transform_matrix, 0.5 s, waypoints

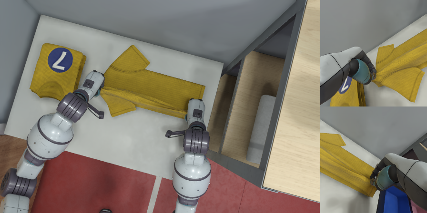R 839 -254 872, -1 0 -100, 100 -4 -1, 0, tips 22 54 151, 30 71 154, 6 66 152. L 860 150 876, -1 1 -100, -100 5 1, 0, tips 18 -53 151, 26 -69 154, 6 -67 153. Base. Camera 736 -137 2134, 8 1 -100, 21 -98 0
right matrix: 0.042 0.999 -0.014 0.839 0.999 -0.042 0.002 -0.254 0.001 -0.014 -1.000 0.872; gripper: 0.000; thumb: 0.022 0.054 0.151; index: 0.030 0.071 0.154; middle: 0.006 0.066 0.152
left matrix: -0.051 -0.999 -0.014 0.860 -0.999 0.051 0.008 0.150 -0.007 0.015 -1.000 0.876; gripper: 0.000; thumb: 0.018 -0.053 0.151; index: 0.026 -0.069 0.154; middle: 0.006 -0.067 0.153
base: 0.000 0.000 0.000

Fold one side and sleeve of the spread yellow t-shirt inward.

right matrix: 0.042 0.999 -0.010 0.878 0.999 -0.042 0.001 -0.256 0.001 -0.010 -1.000 0.910; thumb: 0.026 0.081 0.138; index: 0.029 0.050 0.145; middle: 0.006 0.060 0.149
left matrix: -0.051 -0.999 -0.011 0.899 -0.999 0.051 0.009 0.148 -0.008 0.012 -1.000 0.914; thumb: 0.025 -0.081 0.138; index: 0.029 -0.047 0.145; middle: 0.007 -0.060 0.149
